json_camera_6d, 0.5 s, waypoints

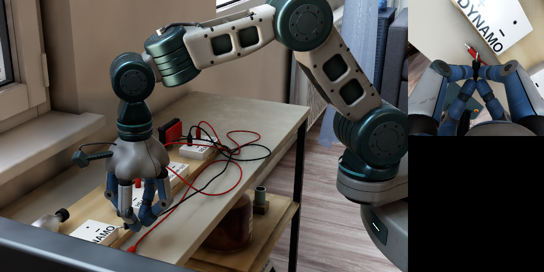R -114 146 995, 1 93 38, 34 -36 87, 12, tips 0 -19 157, 18 0 157, 0 12 155, -12 0 155. Base. Camera 576, 0 -93 -37
{"arm": {"position": [-0.114, 0.146, 0.995], "rotation": [-0.942, -0.118, 0.316, 0.337, -0.357, 0.871], "gripper": 0.012, "thumb": [0.000, -0.019, 0.157], "index": [0.018, 0.000, 0.157], "middle": [0.000, 0.012, 0.155], "ring": [-0.012, 0.000, 0.155]}, "base": [0.000, 0.000, 0.000]}

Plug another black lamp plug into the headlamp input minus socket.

{"arm": {"position": [-0.119, 0.133, 1.029], "rotation": [-0.668, -0.281, 0.689, 0.744, -0.249, 0.620], "gripper": 0.000, "thumb": [0.000, -0.015, 0.156], "index": [0.012, 0.000, 0.155], "middle": [0.000, 0.011, 0.154], "ring": [-0.011, 0.000, 0.154]}, "base": [0.000, 0.000, 0.000]}
